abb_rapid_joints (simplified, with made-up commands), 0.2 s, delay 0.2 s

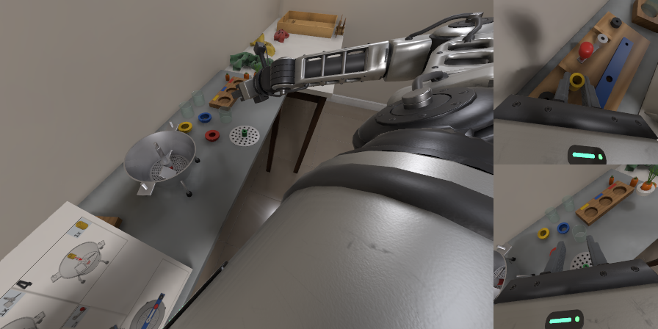R joints 49 90 -67 114 -148 34 65, 495 -441 190, 81 -10 -58, -12 -99 0, 40. L joints 62 84 -107 74 -7 39 -110, 411 483 39, 56 -49 -67, -66 -75 0, 22. Torso joints 468. Base. Head -46 52. Camera 93 -54 514, 43 -44 -79, -72 -70 0
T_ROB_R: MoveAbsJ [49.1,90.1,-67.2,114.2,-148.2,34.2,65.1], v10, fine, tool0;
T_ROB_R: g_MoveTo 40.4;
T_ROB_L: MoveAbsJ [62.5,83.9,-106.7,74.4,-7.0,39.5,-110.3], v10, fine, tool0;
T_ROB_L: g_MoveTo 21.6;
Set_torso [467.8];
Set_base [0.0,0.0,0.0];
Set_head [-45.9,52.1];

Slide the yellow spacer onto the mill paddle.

T_ROB_R: MoveAbsJ [49.1,90.1,-67.2,114.1,-148.1,34.2,65.1], v10, fine, tool0;
T_ROB_L: MoveAbsJ [71.9,90.7,-99.4,88.9,-33.0,39.2,-82.8], v400, fine, tool0;
T_ROB_L: g_MoveTo 13.3;
Set_base [-0.2,0.1,0.0];
Set_head [-45.8,52.0];
